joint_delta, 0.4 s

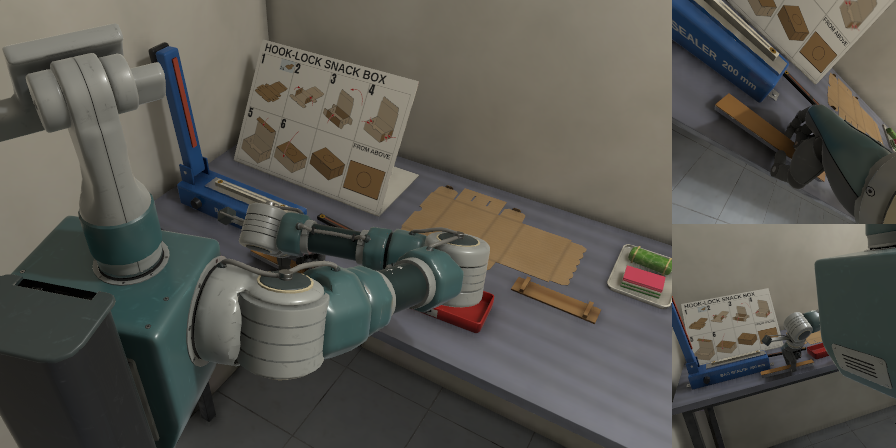R joints 67 34 -90 120 30 -97 102, 476 -42 6, 1 -1 -100, 95 -30 1, 11, tips 19 28 107, 17 64 108, 6 43 66, -9 40 59, -19 35 60. Torso joints 633. Camera -384 -351 860, 75 20 -63, 25 -97 -1

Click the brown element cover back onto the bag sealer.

R519500521516528475493489t502525485i505475483m500500500r500500499l501500500
